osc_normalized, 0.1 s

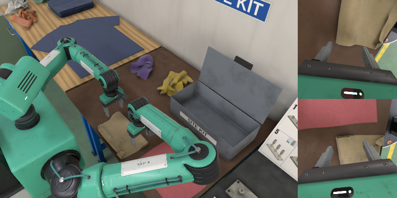R 426 -122 64, -2 -1 -100, -100 -6 2, 78. L 429 107 65, 0 0 -100, -100 -7 0, 77. Base. Camera 49 -682 1012, 43 56 -71, 78 -62 -2

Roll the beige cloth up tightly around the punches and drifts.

[0.007, -0.003, -0.004, 0.003, 0.012, -0.031, -0.43, 0.008, -0.001, 0.003, 0.005, -0.003, -0.034, -0.46, 0.000, 0.000, 0.000]
